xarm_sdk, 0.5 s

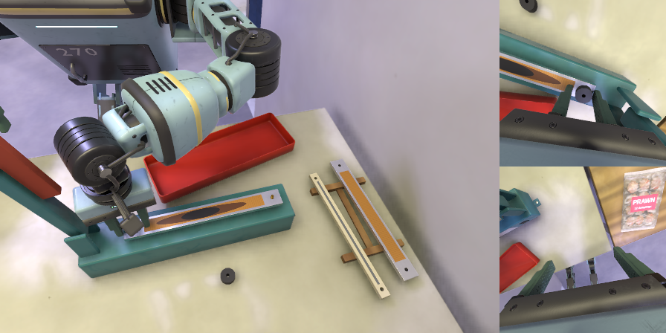R 464 -115 240, 0 0 -100, 0 -100 0, 110. L 590 138 99, 0 1 -100, 32 -95 -1, 38. Base. Camera 874 311 636, -60 8 -79, 8 100 4
right.set_servo_cartesian([464.2, -115.4, 240.0, 180.0, 0.1, 0.0])
right.set_gripper_position(850)
left.set_servo_cartesian([589.8, 138.5, 99.2, -179.6, -0.3, 18.6])
left.set_gripper_position(292)
base.move(0.0, 0.0, 0.0)

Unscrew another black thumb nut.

right.set_servo_cartesian([464.2, -115.3, 242.5, 180.0, 0.0, 0.0])
left.set_servo_cartesian([590.1, 138.6, 101.5, -179.7, 0.3, -44.5])
base.move(-0.1, 0.1, 0.0)
